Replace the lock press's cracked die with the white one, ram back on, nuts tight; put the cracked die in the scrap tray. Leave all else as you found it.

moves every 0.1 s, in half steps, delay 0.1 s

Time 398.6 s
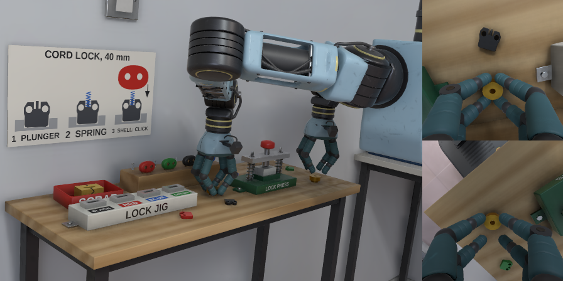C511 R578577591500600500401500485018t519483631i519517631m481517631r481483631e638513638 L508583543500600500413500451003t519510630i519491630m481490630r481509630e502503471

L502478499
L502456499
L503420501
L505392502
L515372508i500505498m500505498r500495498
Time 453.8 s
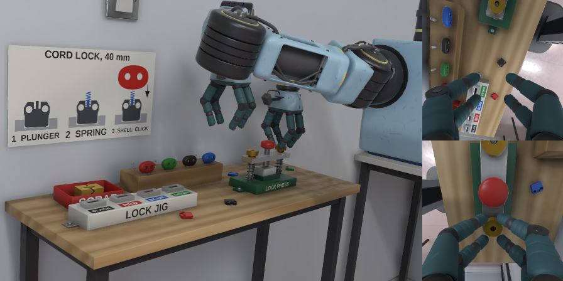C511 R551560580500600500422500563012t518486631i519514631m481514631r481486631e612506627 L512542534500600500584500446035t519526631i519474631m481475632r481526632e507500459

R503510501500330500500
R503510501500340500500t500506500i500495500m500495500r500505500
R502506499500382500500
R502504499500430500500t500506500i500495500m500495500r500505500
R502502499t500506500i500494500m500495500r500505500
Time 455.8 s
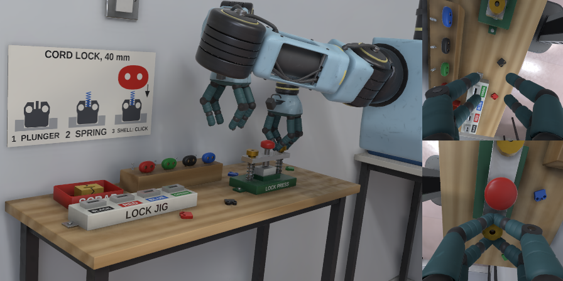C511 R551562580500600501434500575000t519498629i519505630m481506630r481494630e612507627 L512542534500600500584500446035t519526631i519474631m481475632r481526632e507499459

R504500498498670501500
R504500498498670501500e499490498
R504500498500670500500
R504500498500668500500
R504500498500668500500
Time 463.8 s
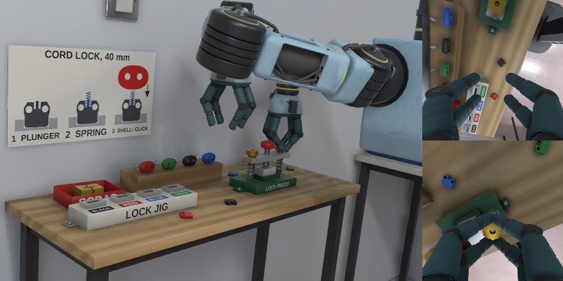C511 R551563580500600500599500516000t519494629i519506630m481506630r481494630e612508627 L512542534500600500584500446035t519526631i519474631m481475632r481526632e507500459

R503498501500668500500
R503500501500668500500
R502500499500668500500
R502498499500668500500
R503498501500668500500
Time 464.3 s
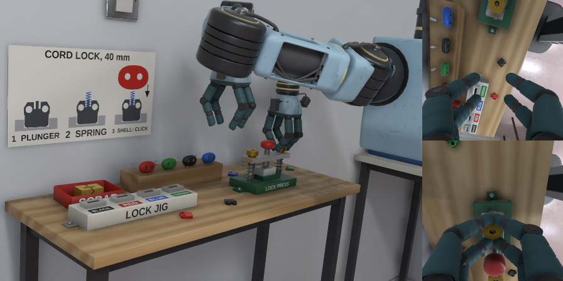C511 R551563580500600500557500418000t519494629i519506630m481506630r481494630e612507627 L512542534500600500584500446035t519526631i519474631m481475632r481526632e507499459

R503498501500670500500e499488498
R503498501500662500500
R502498499500620500500t499503499i500492496m500492496r500509496
R503496501t499497500i500501499m500501499r500499499
Rt499493502i500507501m500507501r500493501
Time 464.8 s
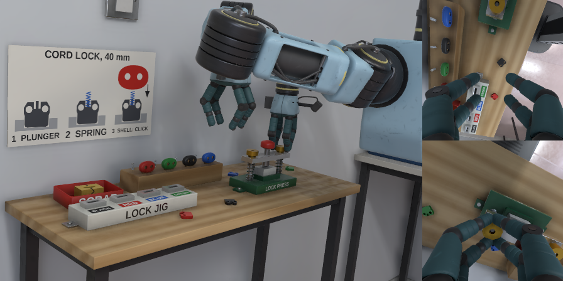C511 R551563580500600500456500410000t519493629i519506630m481506630r481494630e612505627 L512542534500600500584500446035t519526631i519474631m481475632r481526632e507500459

Rt500493501i500508501m500508501r500492501
R504496498500504500500t500493502i500508502m500508502r500492502
Ri500506501r500494501
Rt500499500i500502500m500501500r500498500
R503500501t500501500m500499500r500501500
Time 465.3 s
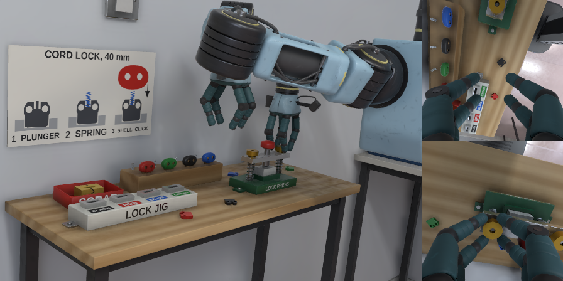C511 R551562580500600500444500417014t519485631i519514631m481515631r481485631e612505627 L512542534500600500584500446035t519526631i519474631m481475632r481526632e507500459

R503500501i500499500
Rr500501500
R503496501500474500500i500499500
R503492501500426500500
R503488501500380500500
R502488499500350500500
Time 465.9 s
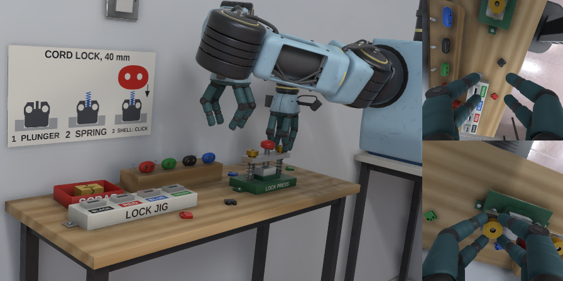C511 R551561580500600500470500405012t519486631i519514631m481514631r481486631e612505627 L512542534500600500584500446035t519526631i519474631m481475632r481526632e507500459

R504490498500338500500
R504492498500334500500
R504496500500332500500
R503498501500332500500
R503498501500332500500
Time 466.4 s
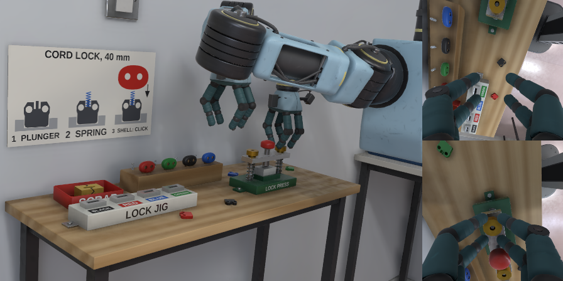C511 R551560580500600500571500430012t519486631i519514631m481514631r481486631e612506627 L512542534500600500584500446035t519526631i519474631m481475632r481526632e507500459

R502498499500332500500
R502498499500332500500
R502500499500332500500
R503500501500332500500
R503500501500332500500
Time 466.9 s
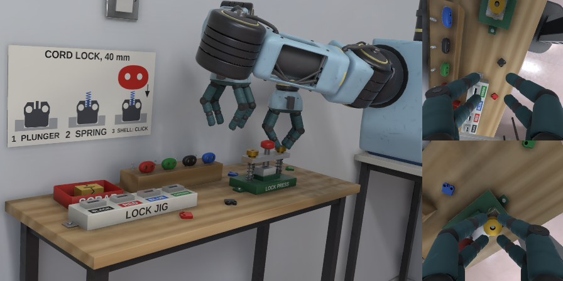C511 R551560580500600500594499533012t519486631i519514631m481514631r481486631e612507627 L512542534500600500584500446035t519526631i519474631m481475632r481526632e507500459

R504500500498332501500
R504498500498332501500
R504498500498332501500
R502498499500332500500
R502500499500330500500
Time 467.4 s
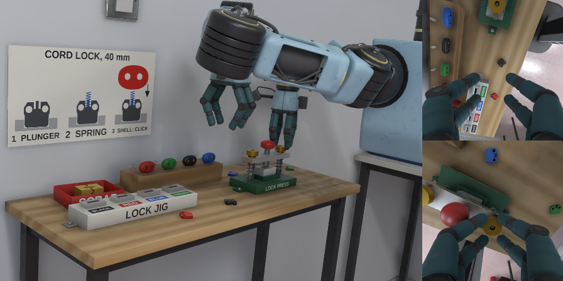C511 R552560580500600500523500597012t519486631i519514631m481514631r481486631e612508627 L512542534500600500584500446035t519526631i519474631m481475632r481526632e507500459

R502500499500330500500
R503504501500332500500
R503506501500332500500
R503508501500332500500
R502510499498332501500
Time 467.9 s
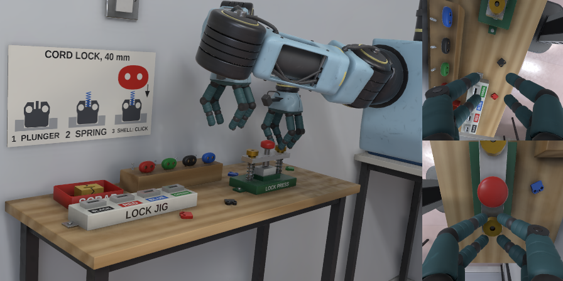C511 R551561580500600500422500563012t519486631i519514631m481514631r481486631e612508627 L512542534500600500584500446035t519526631i519474631m481475632r481526632e507500459

R502508499498358501500t500506500i500495500m500495500r500506500
R502506499500406500500
Rt500506500i500495500m500495500r500506500
Rt500501500i500499500m500495500r500500499
R503502501500494500500i500501500m500495500
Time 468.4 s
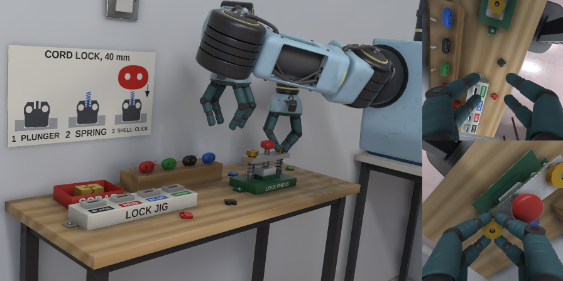C511 R551562580500600500400500494003t519491632i519511632m481510631r481490632e612509627 L512542534500600500584500446035t519526631i519474631m481475632r481526632e507500459

Rt500504498i500495498m500496498r500506498
Rt500508497i500489496m500491496r500513496
Rt500512495i500484493m500486492r500518493
Ri500484492m500485492r500516492
R502500499500524500500t499510495r500515492
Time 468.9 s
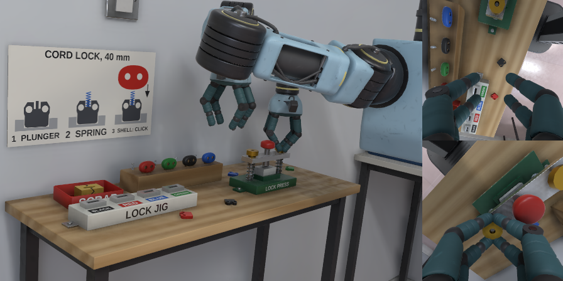C511 R551562580500600500400500493000t519494630i519507630m481506630r481494630e612510627 L512542534500600500584500446035t519526631i519474631m481475632r481526632e507500459

R504498498500566500500
R504498498500606500500
R504498498500632500500
R502498499500642500500
R502498499501646502500
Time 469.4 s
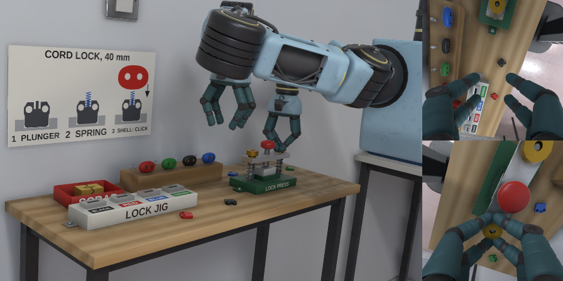C511 R551563580500600500410500544000t519494630i519507630m481505630r481496630e612510627 L512542534500600500584500446035t519526631i519474631m481475632r481526632e507500459

R502498499501648502500
R502498499501648502500e502494499
R502498499500650500500
R502498499500650500500
R502498499500650500500
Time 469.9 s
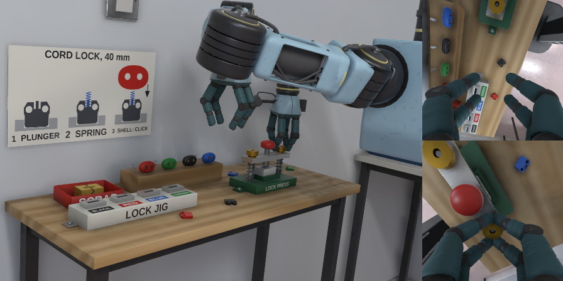C511 R551563580500600500487500599000t519494630i519507630m481505630r481496630e612509627 L512542534500600500584500446035t519526631i519474631m481475632r481526632e507500459

R502498499500648500500
R502498499500640500500
R503498501500624500500
R503498501500610500500
R503498501500600500500
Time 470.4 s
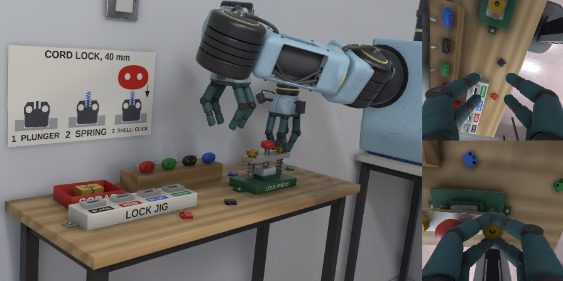C511 R551563580500600500572500570000t519494630i519507630m481505630r481496630e612509627 L512542534500600500584500446035t519526631i519474631m481475632r481526632e507500459

R503498501500596500500
R503498501500594500500
R503498501500594500500
R503498501500594500500
R503498501500594500500
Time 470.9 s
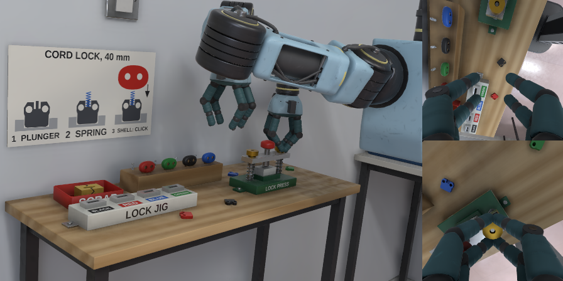C511 R551563580500600500599500513000t519494630i519507630m481505630r481496629e612509627 L512542534500600500584500446035t519526631i519474631m481475632r481526632e507500459

R503498501500594500500
R503498501500594500500
R503498501500594500500
R503498501500594500500
R503498501500594500500
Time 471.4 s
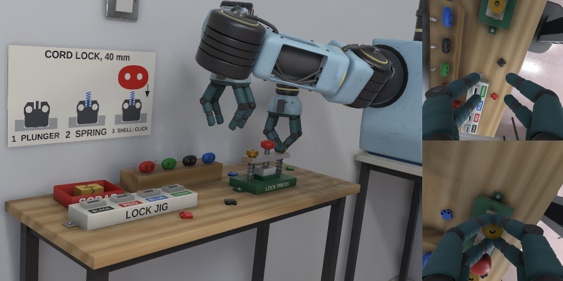C511 R551563580500600500588500453000t519494630i519507630m481506630r481497629e612509627 L512542534500600500584500446035t519526631i519474631m481475632r481526632e507500459

R503498501500594500500
R503498501500594500500
R504498500500586500500i500487494r500510495
R504498500500568500500
R503498501500490500500
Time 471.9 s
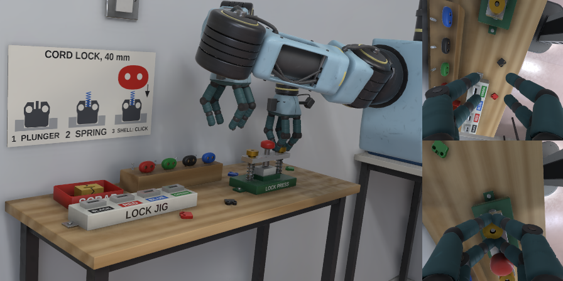C511 R551563580500600500546500411000t519493630i519505630m481507630r481499628e612509627 L512542534500600500584500446035t519526631i519474631m481475632r481526632e507500459

hold
Rr500507497
hold
Ri500486493m500487494r500509495
R503500501m500487493r500510494
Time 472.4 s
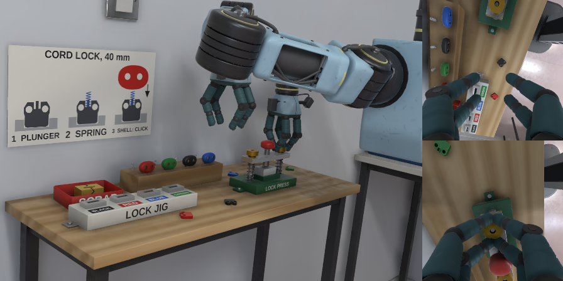C511 R551563580501600500554500416000t519494630i519507630m481505630r481498629e612509627 L512542534500600500584500446035t519526631i519474631m481475632r481526632e507500459

Rt499505497i500491495m500492495r500505496
Rt499498500i500501499m500502499r500495500
Rt499492501i500507501m500508501r500488502
Rt499492501i500508501m500509502r500488503
Rt500492501i500508501m500509502r500487503
Rt500497500i500507501m500507501r500491502
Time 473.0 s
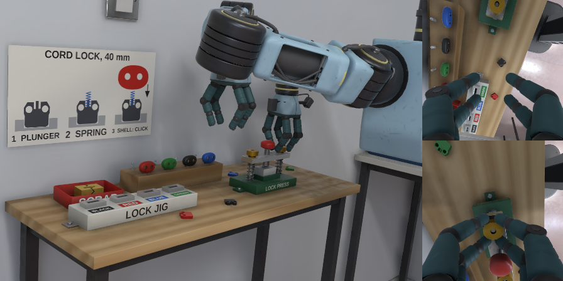C511 R551563580501600500554500416009t518487631i519512631m481512631r481488631e612509627 L512542534500600500584500446035t519526631i519474631m481475632r481526632e507500459

Rm500502500r500496500
R504496498i500502500m500501500r500499500
R504478498i500499500r500501500
R507454501t500496500i500502500m500503500r500498500
R519424507
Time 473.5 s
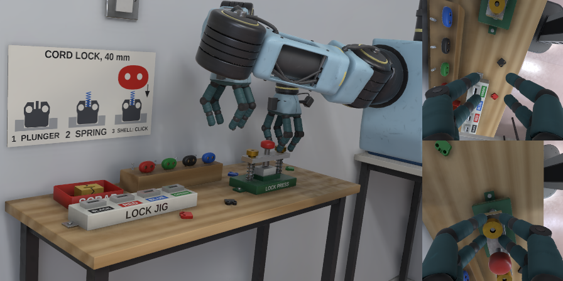C511 R551561580501600500554500416016t519485631i519517631m481516631r481483631e612509627 L512542534500600500584500446035t519526631i519474631m481475632r481526632e507500459

R538404515t500494500i500505500m500505500r500495500
R575412531
R610434545t500495500i500506500m500505500r500495500
R635454555m500504500r500496500
R641466558t500496500i500504500m500504500r500496500
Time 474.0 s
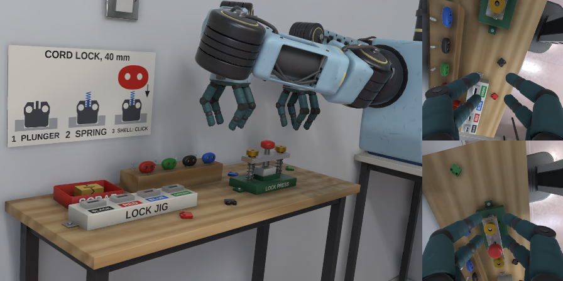C511 R562546585500600500554500416029t519477631i519523631m481522631r481477631e619503631 L512542534500600500584500446035t519526631i519474631m481475632r481526632e507500459

R626476550i500503500
R601482538
R565490524
hold
hold
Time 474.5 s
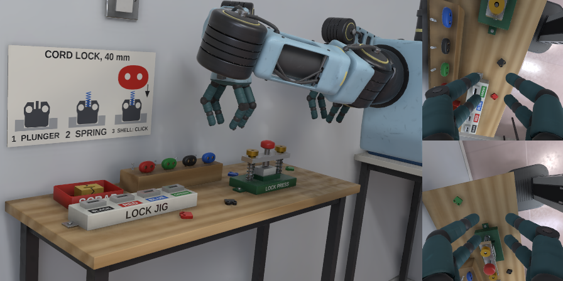C511 R582542593499600500554500416036t519474631i519526631m481526632r481474632e641502639 L512542534500600500584500446035t519526631i519474631m481475632r481526632e507500459

hold
hold
hold
hold
hold
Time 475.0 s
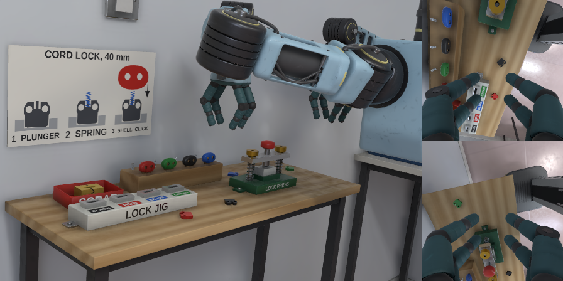C511 R583542594500600500554500416036t519474631i519526631m481526632r481474632e643503639 L512542534500600500584500446035t519526631i519474631m481475632r481526632e507500459

hold
hold
hold
hold
hold
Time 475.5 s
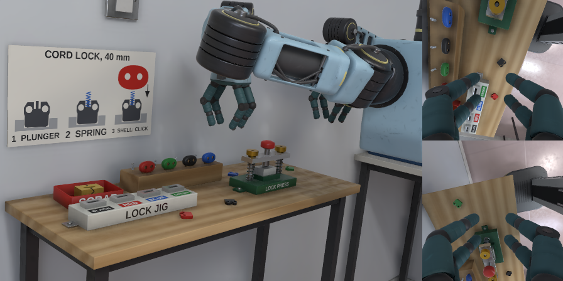C511 R583542594501600500554500416036t519474631i519526631m481526632r481474632e643503639 L512542534500600500584500446035t519526631i519474631m481475632r481526632e507500459

done
